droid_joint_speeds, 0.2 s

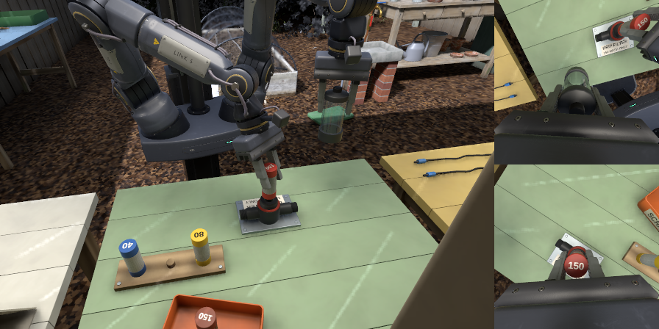R joints -15 45 22 88 -49 45 34, 546 38 138, 35 17 -92, 44 -90 0, 33. L joints -45 34 -58 78 9 80 138, 499 218 260, 0 0 -100, -55 -84 0, 52. Torso joints 459. Base. Camera 1003 -191 559, -75 28 -60, 37 93 -2

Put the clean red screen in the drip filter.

[0.00, 0.03, -0.03, 0.03, -0.03, -0.06, 0.03, 0.74, 0.00, 0.00, 0.00, 0.00, 0.00, 0.00, 0.00, 0.62, 0.000, 0.000, 0.000, 0.00]
